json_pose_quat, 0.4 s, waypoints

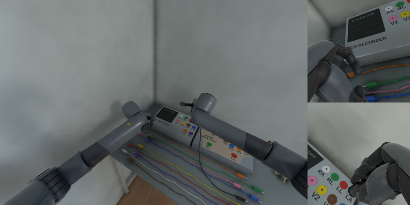R 689 -208 176, 16 3 -99, 94 -31 14, 2, tips 16 39 123, 24 56 125, 6 58 125, -14 42 57. L 623 42 106, -14 -16 -98, -98 20 11, 8, tips 17 -29 107, 25 -63 109, 6 -44 75, -13 -40 67. Base. Camera 137 3 668, 80 2 -61, 3 -100 0
{"right": {"position": [0.689, -0.208, 0.176], "rotation": [0.034, 0.805, 0.588, 0.071], "gripper": 0.002, "thumb": [0.016, 0.039, 0.123], "index": [0.024, 0.056, 0.125], "middle": [0.006, 0.058, 0.125], "ring": [-0.014, 0.042, 0.057]}, "left": {"position": [0.623, 0.042, 0.106], "rotation": [0.105, 0.634, -0.766, 0.018], "gripper": 0.008, "thumb": [0.017, -0.029, 0.107], "index": [0.025, -0.063, 0.109], "middle": [0.006, -0.044, 0.075], "ring": [-0.013, -0.040, 0.067]}, "base": [0.000, 0.000, 0.000]}

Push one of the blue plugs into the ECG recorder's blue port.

{"right": {"position": [0.732, -0.262, 0.130], "rotation": [0.050, 0.806, 0.589, 0.026], "gripper": 0.000, "thumb": [0.021, 0.071, 0.107], "index": [0.022, 0.038, 0.117], "middle": [0.006, 0.042, 0.116], "ring": [-0.013, 0.042, 0.057]}, "left": {"position": [0.626, 0.076, 0.065], "rotation": [0.001, 0.651, -0.759, 0.004], "index": [0.026, -0.063, 0.108], "middle": [0.006, -0.044, 0.074], "ring": [-0.013, -0.040, 0.066]}}
